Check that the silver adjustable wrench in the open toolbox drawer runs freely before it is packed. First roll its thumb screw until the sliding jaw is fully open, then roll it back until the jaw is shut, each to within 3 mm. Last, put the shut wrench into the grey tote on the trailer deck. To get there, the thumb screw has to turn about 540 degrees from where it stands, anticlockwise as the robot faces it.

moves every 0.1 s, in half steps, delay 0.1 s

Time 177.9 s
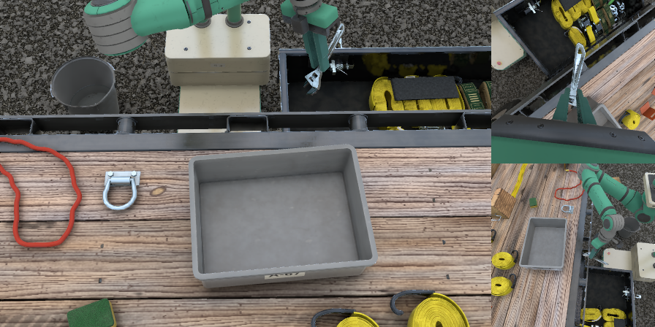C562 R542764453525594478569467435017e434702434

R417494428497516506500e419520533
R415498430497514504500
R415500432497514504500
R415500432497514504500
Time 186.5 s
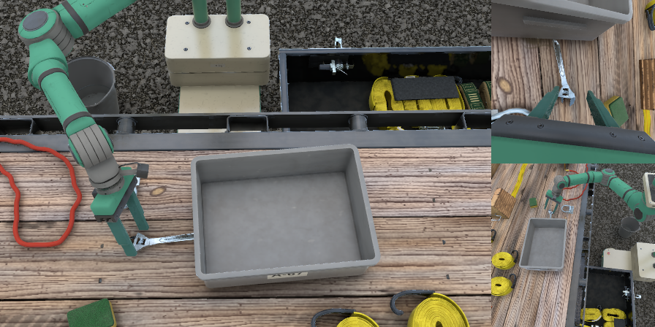C562 R436803357523589460479464409070e378755472

R496496499493502489500
R496498501
R498500502
R504500499
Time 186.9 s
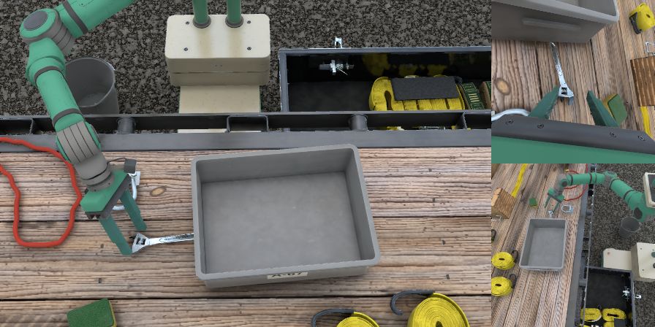C562 R434802357529585455474462411070e376760477

R505500497
hold
R501502496
R498504486
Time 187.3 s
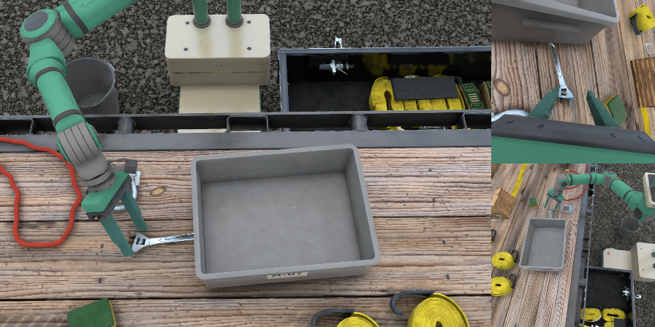C562 R435802357530585456475462411070e376760476

R497506475
R495508475
R499512480
R498516488
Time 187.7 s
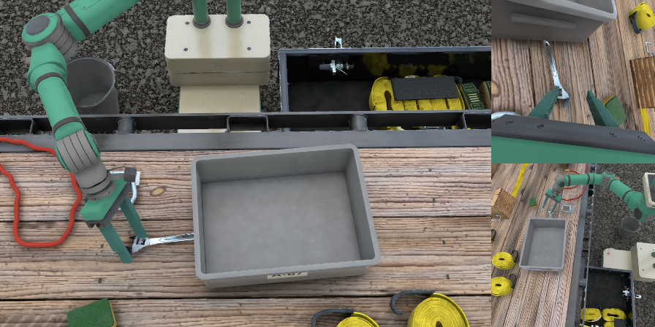C562 R435804352530585456475462411070e378760472

R497518495
R500510498
R506506497
hold
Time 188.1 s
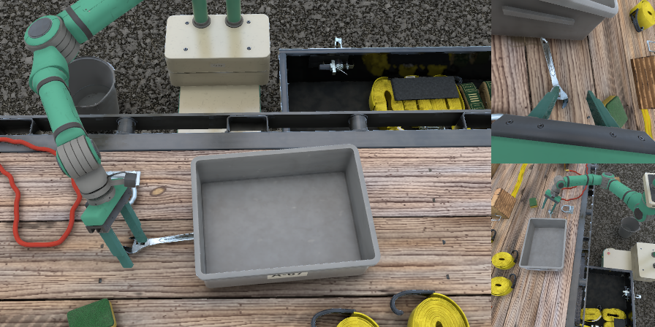C562 R435806351530585456475462411070e379761471

R506504499
hold
R506504499
hold
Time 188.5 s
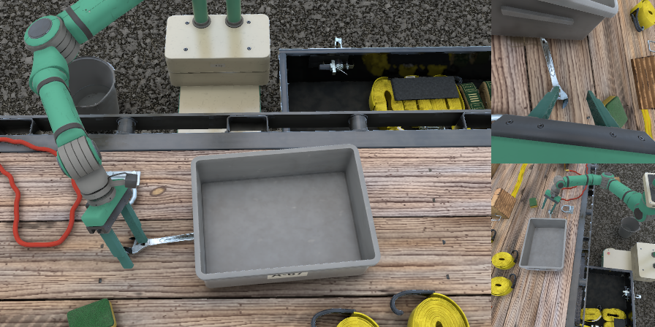C562 R435806351529585456475462411070e379760471

R508504499
R508502499
R506498499
R502494500
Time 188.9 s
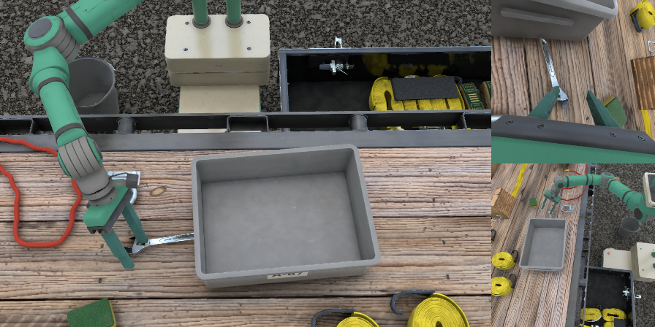C562 R436805350529585456475462411070e379760471

R494494503
R492498501
R496508499
R502514498
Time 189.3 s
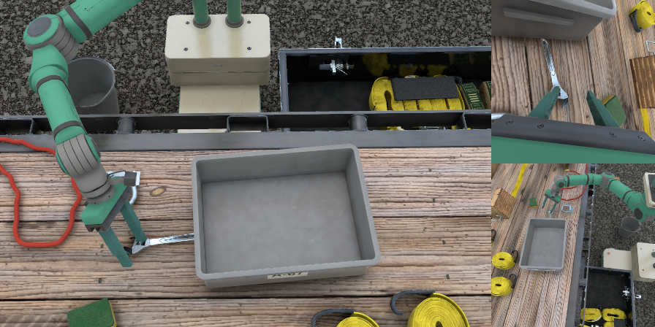C562 R434805351529585456475462411070e379760472

R508508499
R512502498
R510496497
R504492501
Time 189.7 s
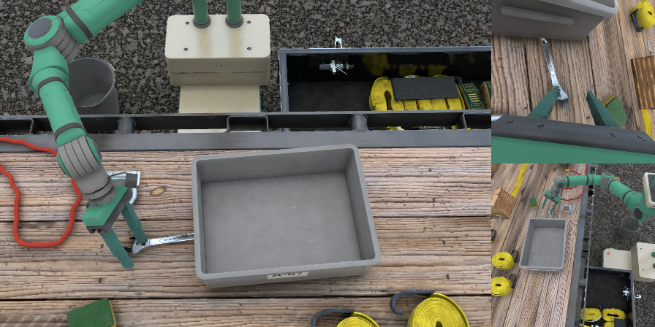C562 R435806350529585456475462411070e379760471

R498494502
R490498503
R490506501
R496514499
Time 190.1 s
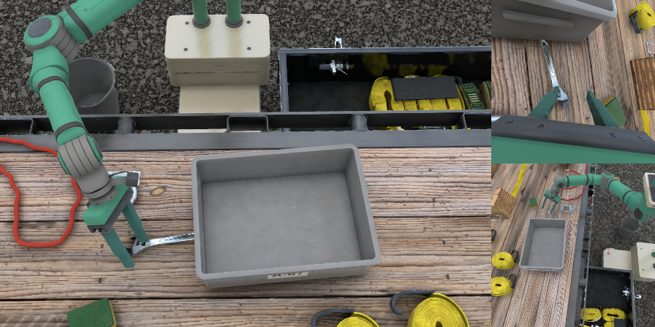C562 R435805351530585456475462411070e379760471

R504510499
R508502499
R508496499
R506492499
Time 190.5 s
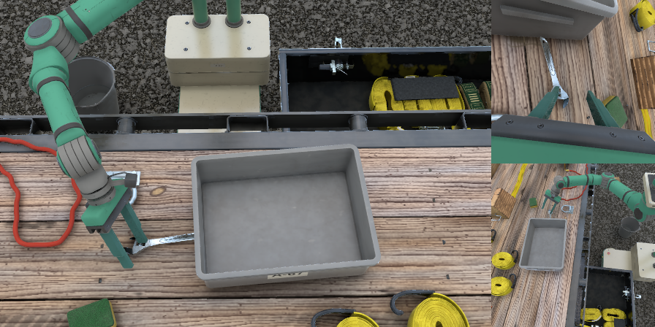C562 R435806351529585456475462411070e379760471

R500494500
R492498501
R492506501
R498514502
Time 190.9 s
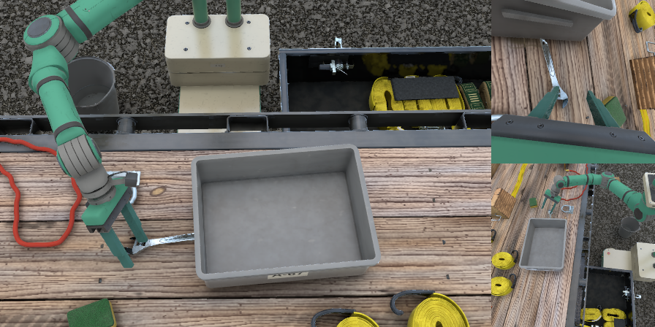C562 R435805351529585456475462411070e379760471

R508508499
R512502498
R512496498
R504492501
